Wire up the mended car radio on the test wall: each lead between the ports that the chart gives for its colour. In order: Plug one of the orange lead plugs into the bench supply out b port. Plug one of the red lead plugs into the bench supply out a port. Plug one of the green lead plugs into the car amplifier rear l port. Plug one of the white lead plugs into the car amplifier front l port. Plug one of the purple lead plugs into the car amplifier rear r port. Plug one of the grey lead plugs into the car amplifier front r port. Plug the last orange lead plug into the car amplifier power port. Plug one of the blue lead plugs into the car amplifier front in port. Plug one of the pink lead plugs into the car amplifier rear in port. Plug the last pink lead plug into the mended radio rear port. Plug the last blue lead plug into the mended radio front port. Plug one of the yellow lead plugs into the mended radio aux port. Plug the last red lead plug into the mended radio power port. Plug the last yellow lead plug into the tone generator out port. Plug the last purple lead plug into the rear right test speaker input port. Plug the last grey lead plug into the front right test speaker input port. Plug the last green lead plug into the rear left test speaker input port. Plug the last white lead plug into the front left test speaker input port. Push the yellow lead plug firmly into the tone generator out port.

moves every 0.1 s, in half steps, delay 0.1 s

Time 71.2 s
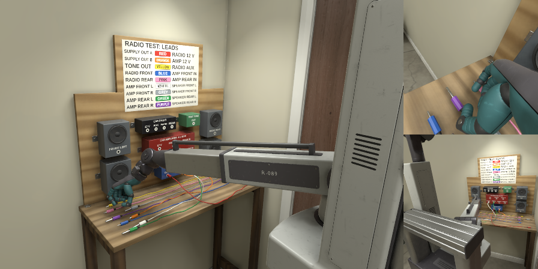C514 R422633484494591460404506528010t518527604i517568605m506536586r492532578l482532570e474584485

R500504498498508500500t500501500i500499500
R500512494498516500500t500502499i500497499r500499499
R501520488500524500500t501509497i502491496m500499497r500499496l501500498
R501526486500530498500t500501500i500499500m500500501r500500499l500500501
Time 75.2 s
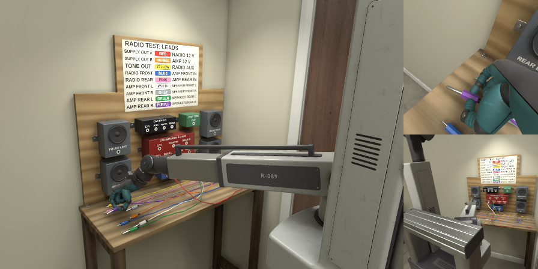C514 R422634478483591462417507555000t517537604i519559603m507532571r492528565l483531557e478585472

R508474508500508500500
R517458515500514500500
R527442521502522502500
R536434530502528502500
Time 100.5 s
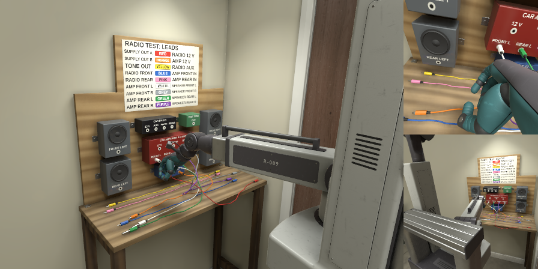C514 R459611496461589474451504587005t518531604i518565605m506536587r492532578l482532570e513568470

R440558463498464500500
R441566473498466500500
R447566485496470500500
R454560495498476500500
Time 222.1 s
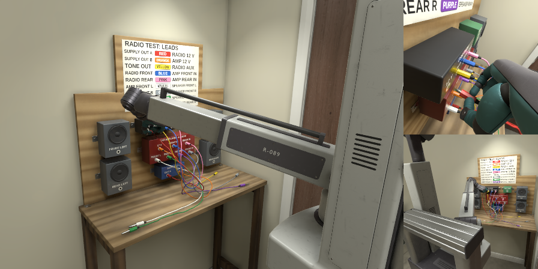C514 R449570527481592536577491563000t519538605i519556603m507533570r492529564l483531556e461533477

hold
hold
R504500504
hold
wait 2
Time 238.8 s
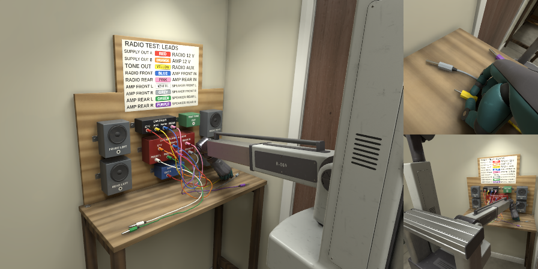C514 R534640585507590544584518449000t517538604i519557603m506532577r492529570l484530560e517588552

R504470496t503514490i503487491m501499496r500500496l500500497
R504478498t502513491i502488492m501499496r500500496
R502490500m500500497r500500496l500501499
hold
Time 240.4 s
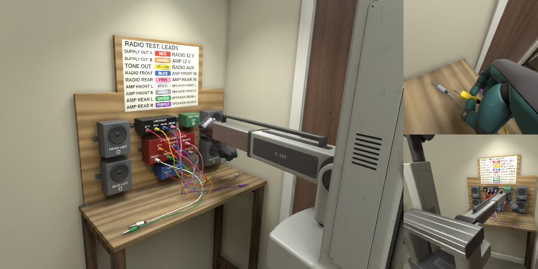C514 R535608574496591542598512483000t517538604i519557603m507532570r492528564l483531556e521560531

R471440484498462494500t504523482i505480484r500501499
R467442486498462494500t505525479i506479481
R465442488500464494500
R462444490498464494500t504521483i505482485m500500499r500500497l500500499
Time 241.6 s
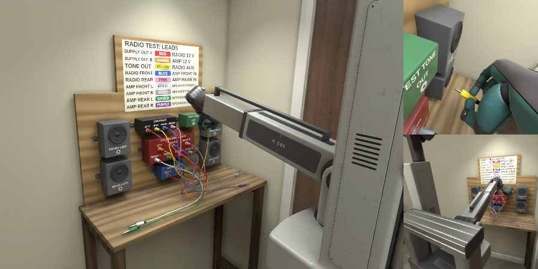C514 R503572569479594528581500559000t518538604i519556603m507532569r493529563l483531556e507532517

R479492509500492500500i504483486
Rt502516489i503486490m500500499r500500498l500500499
R500500502t502513491i503488492l501500500
Rr500500499l500500501
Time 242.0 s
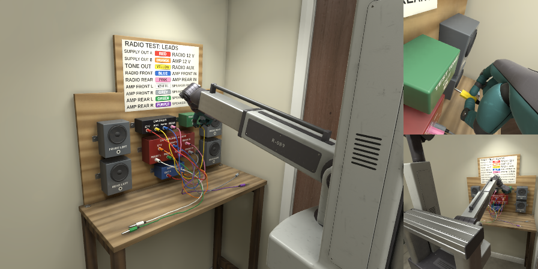C514 R499571571478594527578500563000t518538604i519556603m507532569r492528563l483531555e506531518

Ri503488492m500501501
hold
hold
hold
R500498504498496500500
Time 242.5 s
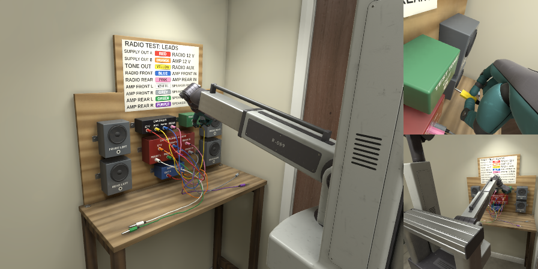C514 R499571571478594527578500563000t518538604i519556603m507533570r492528563l482531556e506531518

R498496508496492498500
R497494510496486496500
R495494512496484496500
R493496512496488496500
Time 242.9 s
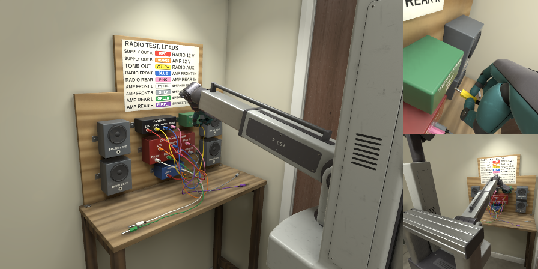C514 R498570572478595524574500568000t518538604i519556603m507533570r492528563l482531556e506530519

R493498510498492498500
R496500508
R498500506
R498500504
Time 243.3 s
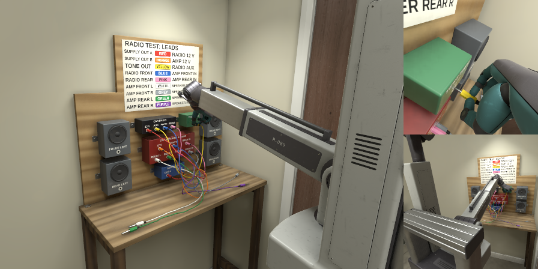C514 R497569574479595521569500572000t518538604i519556603m507533570r492528563l482531556e506529521

hold
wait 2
R500500504
hold
R500498506t501515490i503487491l501500501
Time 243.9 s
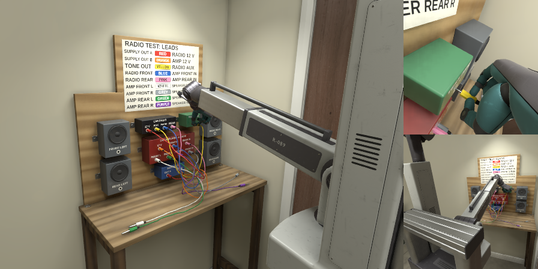C514 R497569574479595521569500572000t518538604i519556603m507533570r492528563l482531556e505529521

R498498506t502518487i504485488
R498498506502500502500t503520485i505482486
R498500506506500506500t504523482i505480483
R498500506509500511500t505525479i506478480
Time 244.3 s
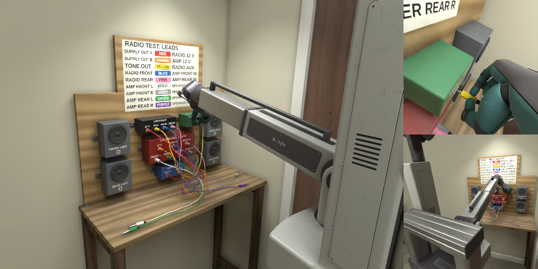C514 R496569574477595522569500572000t517538604i519556603m507533570r492528563l483531556e506529521

R498500506511500513500t505527476i506477477
R498502506511500513500
R498500506510500509500
R498500504504500504500
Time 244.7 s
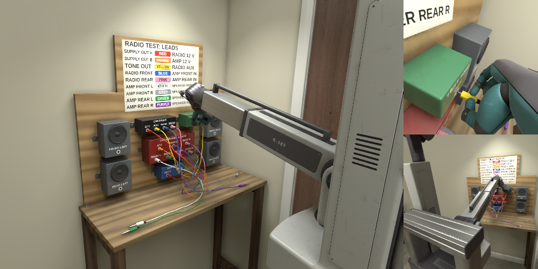C514 R496569575469590530569500572000t517538604i519556603m507533570r492528563l483531556e509532518

hold
hold
hold
hold
R498500506
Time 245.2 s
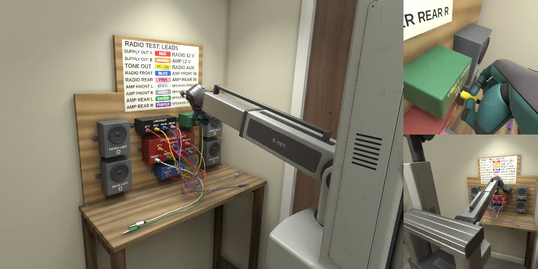C514 R495569575468590531569500572000t517538604i519557603m507533570r492528563l483531556e509532518

R496500508
R489500511
R485502517
R485502519
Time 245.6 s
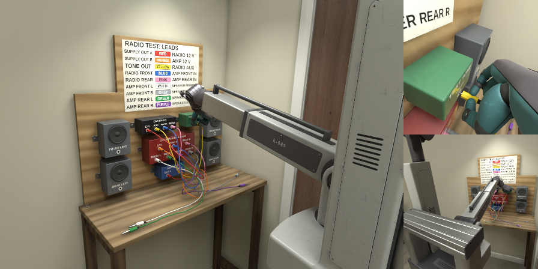C514 R495569576468590531569500572000t515538604i519557603m507533570r492528563l483531556e508532519

R485502517
R487502517
R491502516
hold
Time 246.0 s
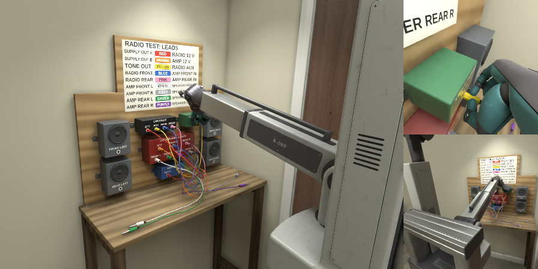C514 R494569577468590531569500572000t514538604i519557603m507533570r492528563l483531556e507532520

hold
R496500508
R498500506
R502500504
R502500502t506521483i505481484
R502500500t502508495i501493495
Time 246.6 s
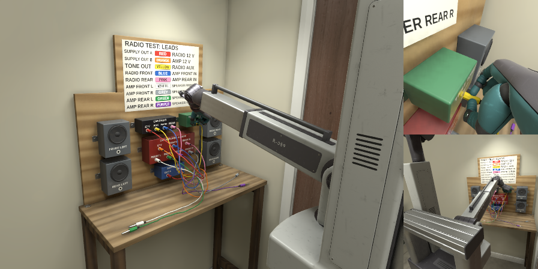C514 R494569577468590531569500572000t514538604i519557603m507533570r492528563l483531556e507532520

R502500502t499500500i500501500r500500499l499500500
Rt499499500r501500500l500500499
Rr500500501l501500500
Rt500498499i500501500r499500500l501500500
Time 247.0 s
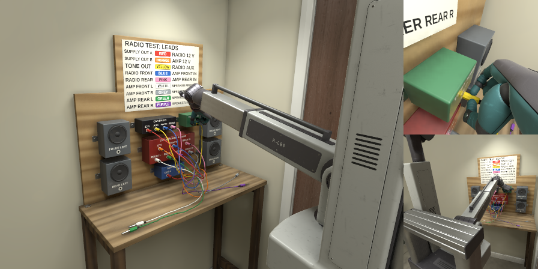C514 R494569577468590531569500572000t514537604i519558603m507533570r493528564l483531556e508531520

Rt500496501i499503501r499500500
R502502502t501493500i499507502m500500505r500500503l500500502
Rt502493500i499507502m500501508r500499505l500500509
Rt503497500i499504501m499502511r499501509l500499509
Rt502500500m499503510r499501506l500501507
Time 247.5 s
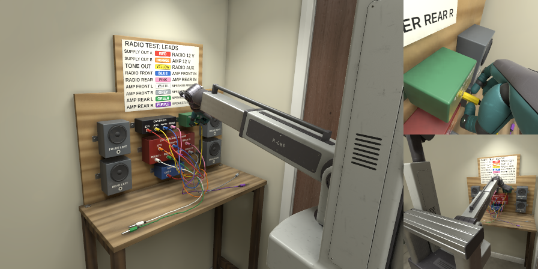C514 R494569577468590531569500572005t515529604i518565605m507533576r492528568l483531561e508532520

R502494500i500499500m500501503r500501504l500501503
R506488498t501501500m500501503r500501503l500501502
R512480493500502500500m500501503r500501503l500501502
R519472485500506502500t501498500i500502500r499502504l500501505
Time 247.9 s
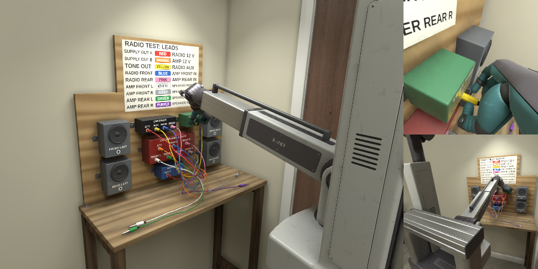C514 R494568576468590531569500572005t517530604i518565605m507535582r492529574l482531565e508530519

R533468474500510502500t500498500m500501503
R550472465500516500500l500501502
R564488459500522500500l500500502
R573506456500528502500l500500501
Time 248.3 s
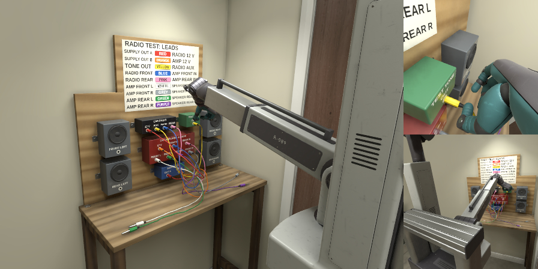C514 R502561571470589533575500567008t518529604i518567605m507536586r491531578l482532569e513525514

R574526458500534502500
R572544462500536500500
R568554468500536500500
R564558471500536502500
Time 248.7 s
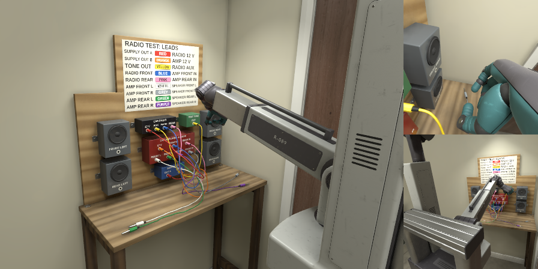C514 R520568560479589541590501544008t517529604i518567605m507536586r491531579l482532570e522533504

R557560475500538502500
R553562479500538500500
R551564483498536500500
R547564483498536502500
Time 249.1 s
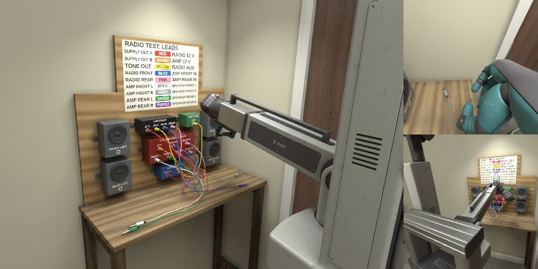C514 R533581555489588546598503517008t517529604i518567605m507536586r491531579l482532570e526544504

R547566485500536502500
R545568486500536502500
R543570488498536502500
R542576492498538502500
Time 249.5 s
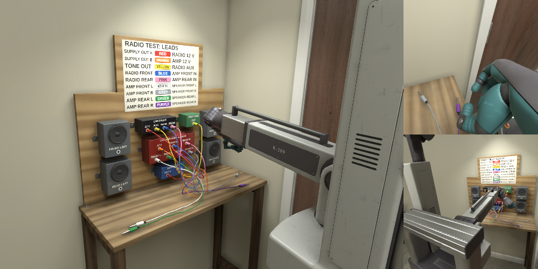C514 R542594552499588548600505493008t517529604i518567605m507536586r491531579l482532570e528553505

R540580496500536502500
R536584500500534502500
R530590506500534502500
R519590515500532502500
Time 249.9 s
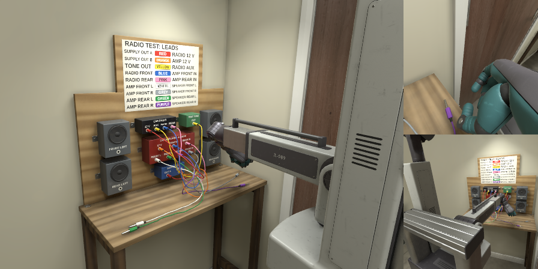C514 R551612550511588547594506466008t517529604i518567605m507536586r491531579l482532570e531568511

R507578520498526502500
R499566524498520500500
R493546522500514500500
R491526518500508502500
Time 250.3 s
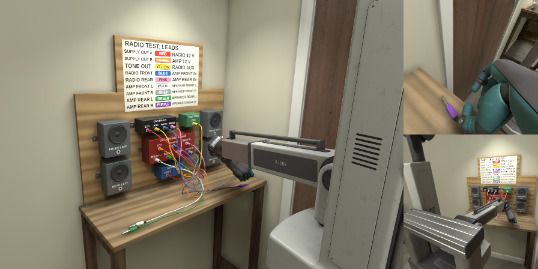C514 R554631555521588543584507446008t517529604i518567605m507536587r491531579l482532570e530585524

R495512510
hold
R500498500500500500500
hold
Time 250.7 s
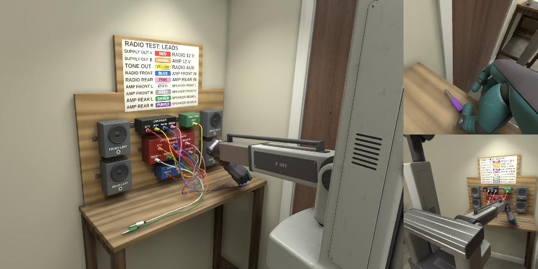C514 R553634556521588543583507444008t517529604i518567605m507536587r491531579l482532570e529586525

R500502502500502500500
R503510510498508502500
R505520518494514504500
R507532524492520506500
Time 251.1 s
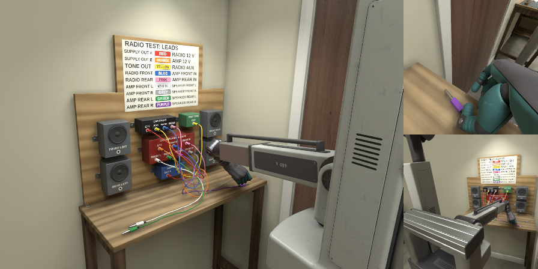C514 R553635557522589541580508441008t517529604i518567605m507536587r491531579l482532570e529587530

R509540525492522506500
R507538516496514504500
R504532508498506502500
R502520502
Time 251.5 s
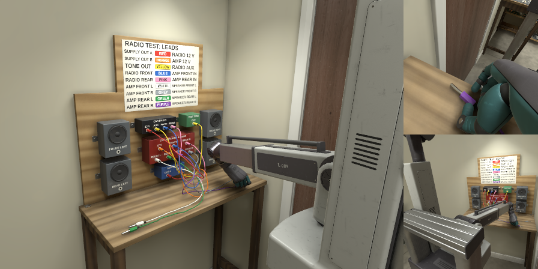C514 R555643561524591534572507431008t517529604i518567605m507536587r491531579l482532570e531594539

R500512500
Rt500504500i500498501
Rt500505500i499498502
Ri499498502
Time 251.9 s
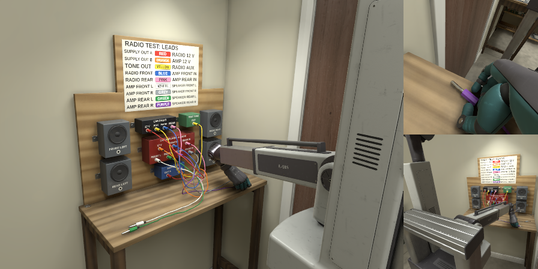C514 R555645561524591534571507430006t517529604i519565603m507536586r491531579l482532570e531594539

Rt500503500i500497502
Rt500502500i500497501
Rt500498500i500501502
Rt500509494i501492496m500499498r501499497l501500499
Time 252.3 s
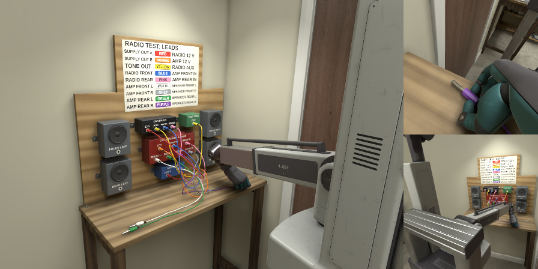C514 R555645561524591534572507430000t518533604i519561603m507536586r491531579l482532570e531594539

Rt502521487i504482488m500498496r501499496l501499497
Rt504527481i506477481m500498496l502499496
Rt504525484i505479483m500498496r500499496l502499496
R500500502t504527482i506477482m500498496r500499496l502500496
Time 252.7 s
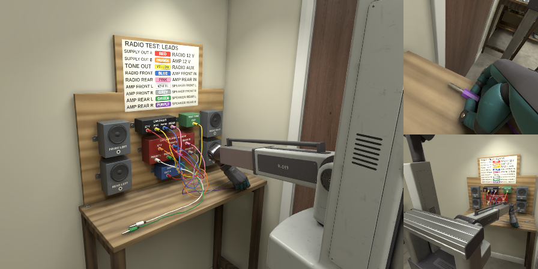C514 R555645561524591534572507430000t518536602i519558601m507534583r492530576l483531567e531595539

R502496502m500499496r500499496l501499496
R502488502t504527480i506477481m500499496r500499496l501499496
R500480500t504525480i505478482m500499496r500499496l500499496
R500472498500492500500t504522483i504481486m500499496r500499496l500500497
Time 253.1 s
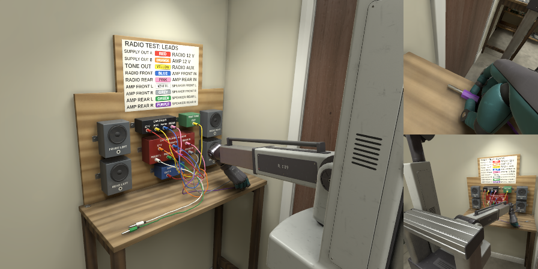C514 R555643561524591534572507430000t517537604i519558602m507533578r492529571l484530561e531592539

R504466498500482500500t504518487i503484490m500499496r500499496l500500497
R506466496500478500500t503514491i502488493m500499496r500499496l500500497
R504470496500480500500t504512491i502489493m500499496r500500496l500501498
R502482498500486498500m500500497r500500496
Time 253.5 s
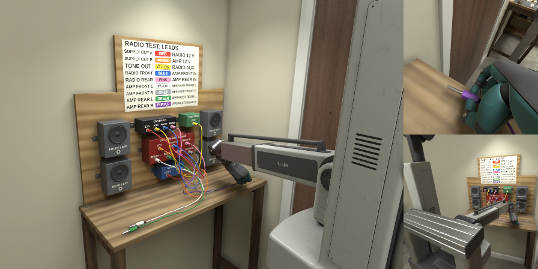C514 R555637560520591536579507439000t516537604i520559603m507532573r492528567l484530557e532587534

R502494500
hold
R500500502m500501499r500501498
hold
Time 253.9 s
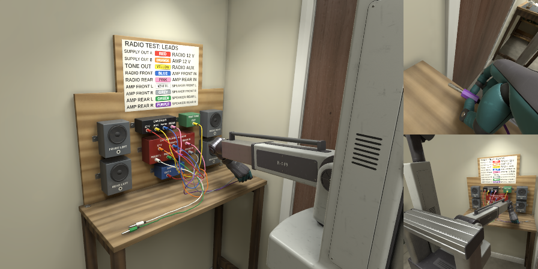C514 R555634560518591537582506444000t518537604i519559603m507531570r492528564l483531556e532585532

R502496498500498502500
R508490494500492502500
R512482493500486500500
R512470495502478500500
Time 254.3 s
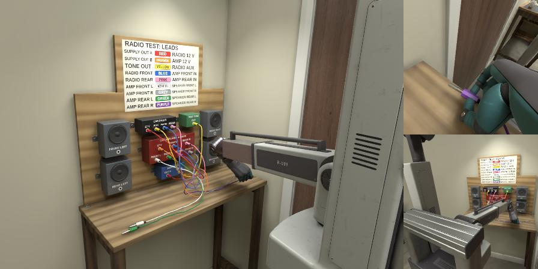C514 R556633560517591538584507446000t519537603i519559603m507532570r492529564l483531556e533584530

R506462502502472500500
R499460512500466500500
R491466524500462500500t501512493i503487492
R482474531500462500500
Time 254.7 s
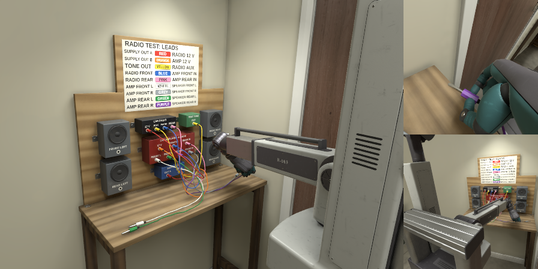C514 R557626560508591541593507465000t519537603i519559603m507532570r492529564l483531556e537577524

R478480535502462500500t501515491i503485490
R476488537502462500500t502518488i504483487
R476492537502462502500t503521486i505480485
R476496537502462502500t504523483i505479482
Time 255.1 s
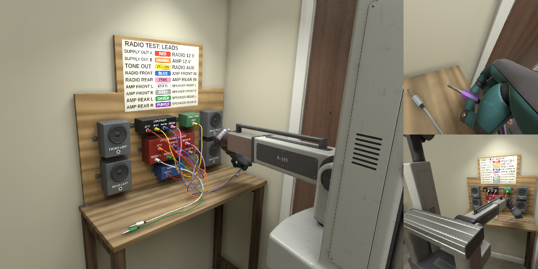C514 R551621568495591541600507497000t517537604i519558603m507532570r492529564l483531556e537573522

R476498535500462500500t505526480i506477480
R476502535500462500500t505527478i506477479
R476504537502462502500i506478481
R474506537502462502500
